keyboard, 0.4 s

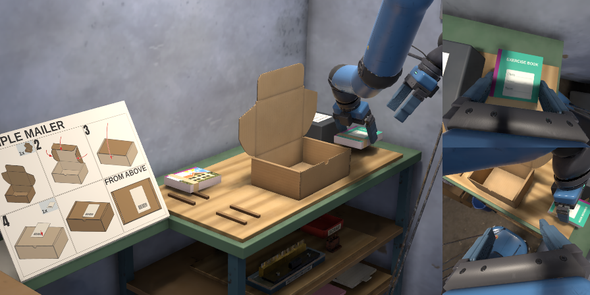R 466 559 1854, -57 82 1, 3 0 100, 94. L 408 692 2050, 32 87 38, 76 0 -65, 91. Base. Camera 1606, 0 34 94, 100 0 0

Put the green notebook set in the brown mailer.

L> r8 x10
